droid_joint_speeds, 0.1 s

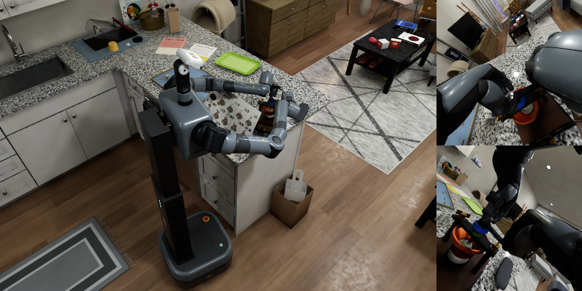R joints 61 27 -60 72 91 -18 -27, 709 109 213, 29 49 -82, 41 71 57, 0, tips 18 37 123, 24 48 123, 6 57 125, -14 43 56. L joints 50 36 -47 91 23 -97 85, 669 177 221, 0 0 -100, -79 -62 0, 25, tips 18 -26 123, 25 -68 125, 6 -68 124, -13 -40 65. Torso joints 840. Base. Camera -353 -1154 1494, 31 63 -71, 89 -46 -2

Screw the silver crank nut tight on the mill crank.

[0.00, 0.00, 0.01, 0.00, 0.01, 0.00, -0.01, 1.00, 0.000, 0.000, 0.000, 0.000, 0.000, 0.000, 0.000, 0.000, 0.000, 0.000, 0.000, 0.000, 0.00, -0.01, 0.00, 0.00, 0.00, 0.00, 0.00, 0.74, -0.004, -0.019, 0.000, 0.000, 0.011, 0.000, 0.000, 0.000, 0.000, 0.000, 0.000, 0.000, 0.000, 0.000, 0.000, 0.00]
